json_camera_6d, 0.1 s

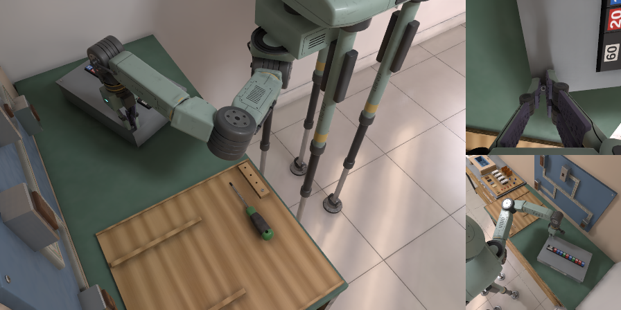R -300 -95 1110, 1 60 80, 71 -56 42, 7. Base. Camera 923, -1 -60 -80
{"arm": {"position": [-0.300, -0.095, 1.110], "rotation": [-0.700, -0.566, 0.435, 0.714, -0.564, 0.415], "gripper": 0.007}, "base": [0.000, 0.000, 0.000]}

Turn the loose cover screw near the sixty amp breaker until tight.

{"arm": {"position": [-0.297, -0.096, 1.111], "rotation": [-0.266, -0.769, 0.581, 0.964, -0.218, 0.153], "gripper": 0.000}, "base": [0.000, 0.000, 0.000]}
